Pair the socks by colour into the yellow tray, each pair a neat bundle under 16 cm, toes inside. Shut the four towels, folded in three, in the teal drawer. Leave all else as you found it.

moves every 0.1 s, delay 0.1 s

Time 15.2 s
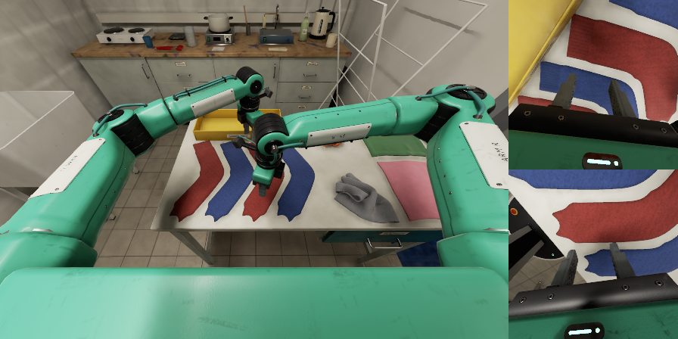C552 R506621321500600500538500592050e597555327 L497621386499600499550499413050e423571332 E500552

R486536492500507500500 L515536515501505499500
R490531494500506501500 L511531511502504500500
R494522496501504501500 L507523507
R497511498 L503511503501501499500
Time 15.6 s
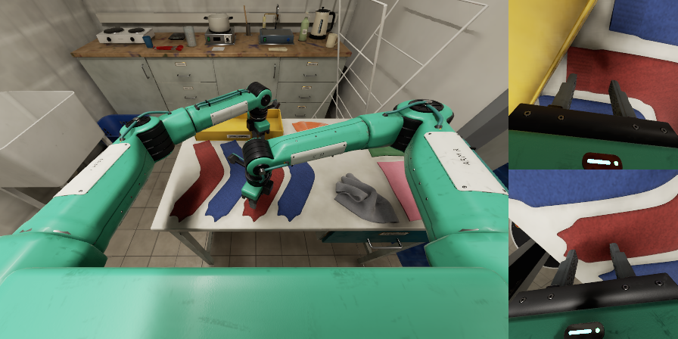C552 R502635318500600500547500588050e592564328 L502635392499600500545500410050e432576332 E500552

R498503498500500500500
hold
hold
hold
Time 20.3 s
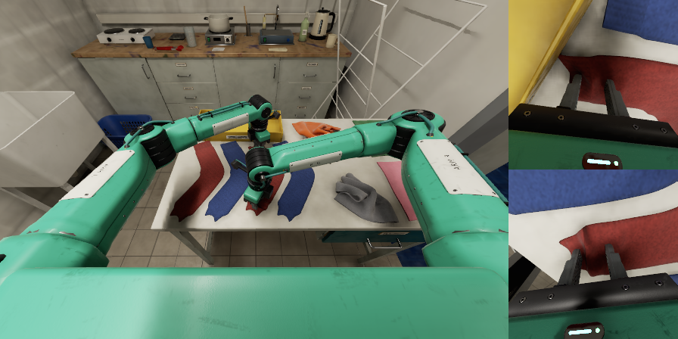C552 R503642321500600500547500588033e594568328 L503642388500600500544500410033e430581331 E500552

R501502500500500500497 L500503498500500500497
hold
R500502500500500500497 L499503498499500500497
hold
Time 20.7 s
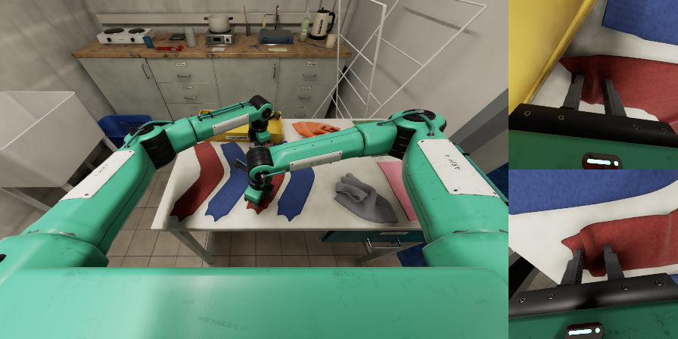C552 R503642322500600500547500588028e594568328 L503642387500600500544500410028e430581331 E500552

R500502499500500500497 L499503499500500500497
hold
R500502499500500499497 L500503499499500500497
hold
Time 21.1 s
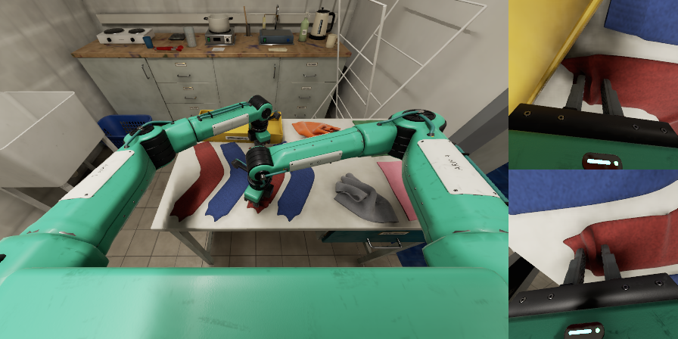C552 R503642322500600500547500588022e593568328 L503642388499600500544500410023e430581331 E500552

R500502499500500500497 L499503498500500500497
R500501499500500500492 L499503498500500500492
hold
R500502499500500500494 L500502499500500500494
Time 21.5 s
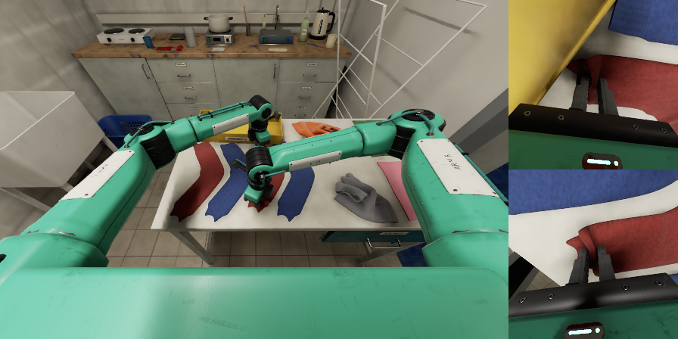C552 R503642322500600500547500588015e593568328 L503642387499600500544500410015e430581331 E500552

hold
R501501499500500500497 L500502499500500500497
hold
R500502499 L499502499499500500497
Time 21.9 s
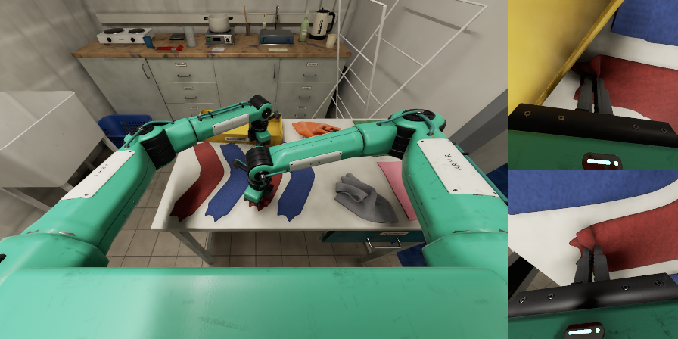C552 R503642322500600500547500588005e594568328 L503642387499600500544500410005e430581331 E500552

hold
R500502499500500500497
hold
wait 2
R500495499 L500495498
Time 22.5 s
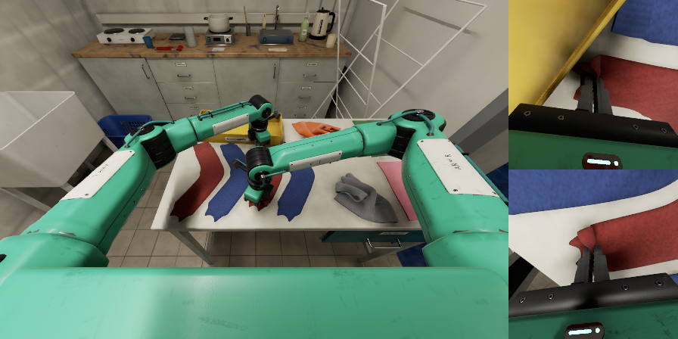C552 R503642322500600500547500588004e594568328 L503642387499600499544500410004e430581331 E500552

R500487499 L500487498
R500477499 L500477499
R500470498 L499470498
R498469498 L497468498
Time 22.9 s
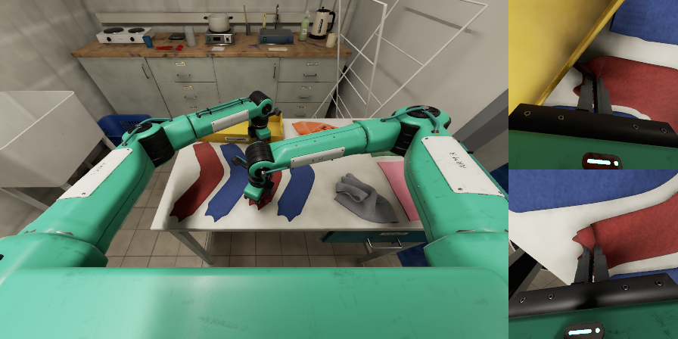C552 R503635321500600500547500588004e594563328 L503635387499600499544500410004e429577332 E500552

R494470499 L494469498
R489473499 L489471499
R484476499 L484474499e488487501
R479478499 L479477499e484487500
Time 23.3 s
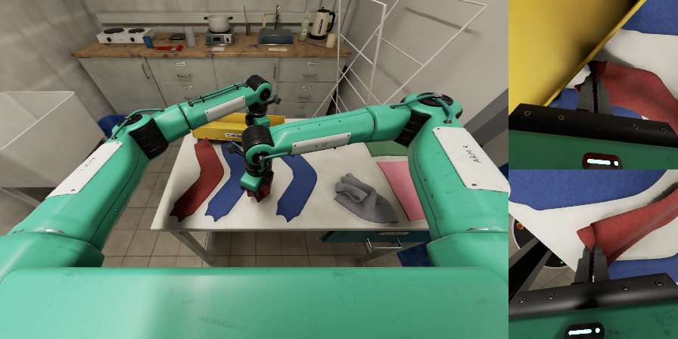C552 R500622321500600500547500588004e590557329 L500622387500600500544500410004e424572332 E500552

R476480498 L476479499
R474484499 L474484499
R473489499 L472489499
R471495499 L470494499
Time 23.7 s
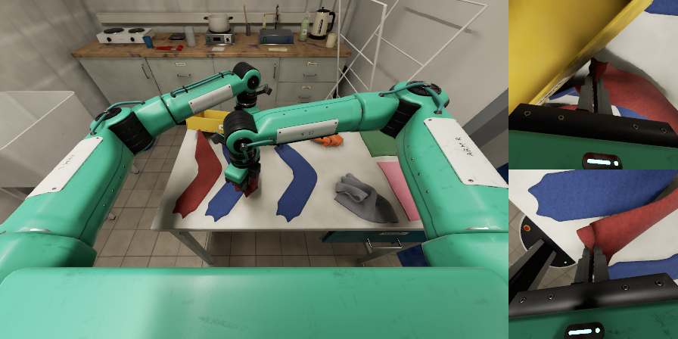C552 R489614321500600500547500588004e579553332 L489615387500600499544500410004e415569331 E500552

R469498499 L469497499
R468499499 L469499499
R469499499e471498502 L469499500
R470500498 L469499499
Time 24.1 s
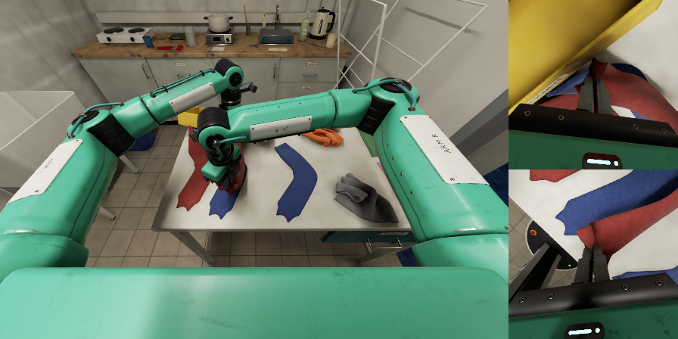C552 R476614321500600500547500588004e565552333 L475614387500600499544500410004e404569328 E500552

R469499499 L470498499e479498492
R469499499 L470499499e479498491
R471499499 L470499500e481500491
R477499499 L476499499e485499493
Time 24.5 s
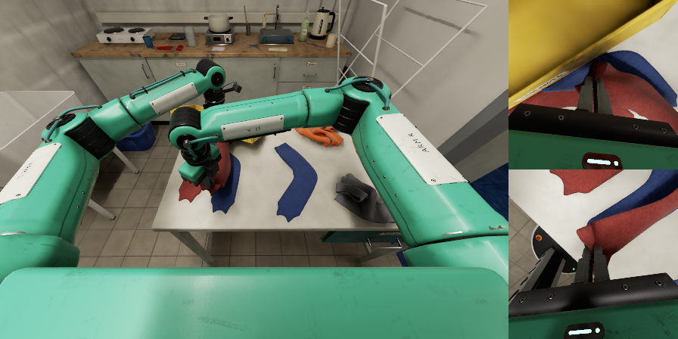C552 R462614322501600500547500588004e552553333 L461614387500600499544500410004e394569324 E500552

R484499499 L484498499
R493499499 L493498499
hold
L502499499501500500500
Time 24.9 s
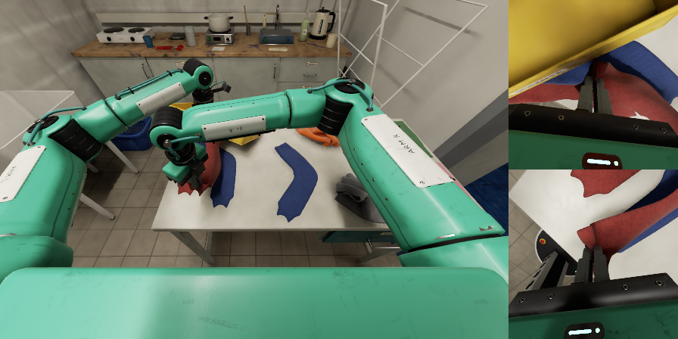C552 R456613322500600500547500588004e548553333 L455614387500600499544499410004e391568322 E500552

hold
hold
hold
L501498499
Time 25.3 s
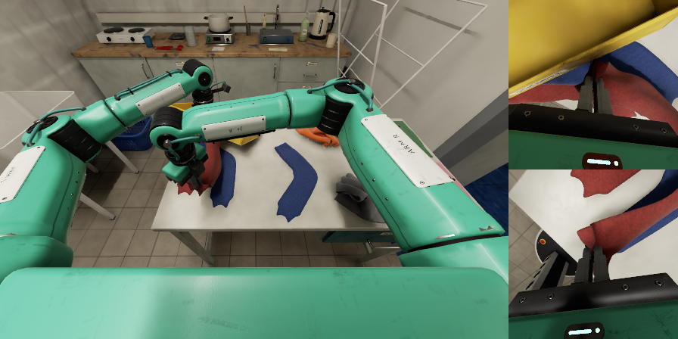C552 R456614322500600500547500588004e547553333 L455614387500600500544500410004e391568322 E500552

hold
hold
R504499499 L504498500
R508499500 L508498501
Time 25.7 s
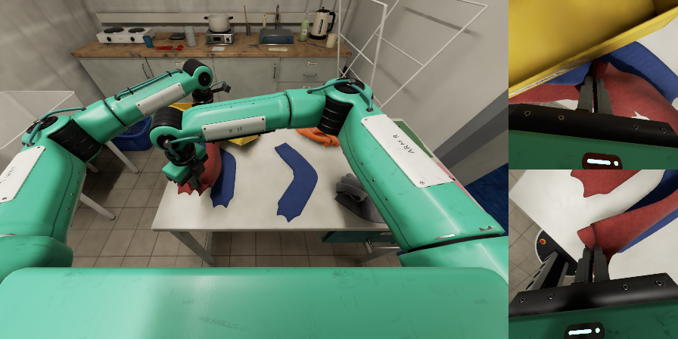C552 R456614322500600500547500588004e548553333 L455614387500600500544500410004e391568322 E500552

R512499502 L513499501
R515500503 L515499502
R516500503 L516499502
R516499502 L516498502
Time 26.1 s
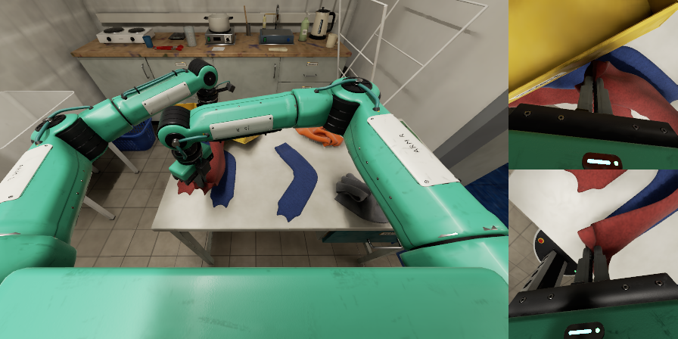C552 R461614323500600500547500588004e554553333 L461614388500600500544500410004e396568325 E500552

R516499502 L516498502
R516499502 L516498502
R516499503 L516499502
R516500502 L516499502
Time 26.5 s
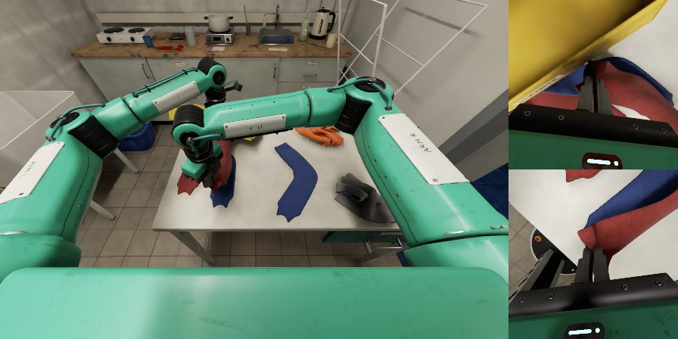C552 R468614324500600500547500588004e561553334 L467614390500600500544500410004e402568327 E500552

R516500502 L516498502
R516499503 L516498503
R516499503 L516499503
R516499502 L516499502
